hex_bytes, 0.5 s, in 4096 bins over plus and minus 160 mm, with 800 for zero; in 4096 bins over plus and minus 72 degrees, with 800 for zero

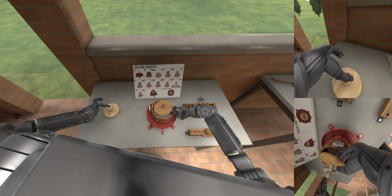R 175 579 299, -89 15 44, 12 99 -10, 23, tips 12 21 105, 20 57 106, 6 56 105, -8 35 51, -18 33 47. L -317 628 378, 42 77 48, 75 1 -67, 66, tips 13 0 105, 20 -78 105, 5 -79 105, -9 -34 55, -18 -33 50. Base. Camera 775, 0 83 55, 100 0 0

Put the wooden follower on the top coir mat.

8969402C65777606513AD80C6FA7FD7FB9037FB8019038078017FA82780C8048087718168BB7F17FA8032E2800800800800800800800800800800800800800800800800800800
